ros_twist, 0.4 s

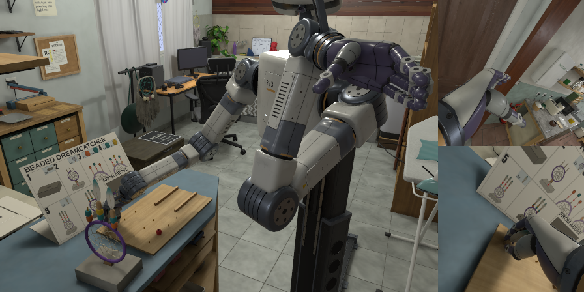R 573 -377 871, 3 -4 -100, 50 -86 5, 6, tips 15 34 124, 24 55 125, 6 55 125, -10 40 64, -21 39 58. L 383 452 1522, 77 56 -30, 55 -83 -13, 96, tips 15 12 123, 21 -106 124, 4 -106 125, -13 -107 122, -28 -104 102. Base. Camera 764 723 1620, -47 -79 -39, -86 51 -1

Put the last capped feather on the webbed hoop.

right_twist: {linear: {x: 0.013, y: 0.026, z: 0.086}, angular: {x: 0.00, y: 0.00, z: 0.29}}
right_gripper: {position: 0.000}
right_thumb: {thumb_x: 0.000, thumb_y: 0.000, thumb_z: 0.000}
right_index: {index_x: 0.000, index_y: -0.003, index_z: -0.001}
right_middle: {middle_x: 0.000, middle_y: 0.000, middle_z: 0.000}
right_ring: {ring_x: 0.000, ring_y: 0.000, ring_z: -0.011}
right_little: {little_x: 0.000, little_y: 0.000, little_z: -0.009}
left_twist: {linear: {x: 0.000, y: 0.000, z: 0.000}, angular: {x: 0.00, y: 0.00, z: 0.00}}
left_gripper: {position: 0.096}
left_thumb: {thumb_x: 0.000, thumb_y: 0.000, thumb_z: 0.000}
left_index: {index_x: 0.000, index_y: 0.000, index_z: 0.000}
left_middle: {middle_x: 0.000, middle_y: 0.000, middle_z: 0.000}
left_ring: {ring_x: 0.000, ring_y: 0.000, ring_z: 0.000}
left_little: {little_x: 0.000, little_y: 0.000, little_z: 0.000}
cmd_vel: {linear: {x: 0.000, y: 0.000}, angular: {z: 0.000}}
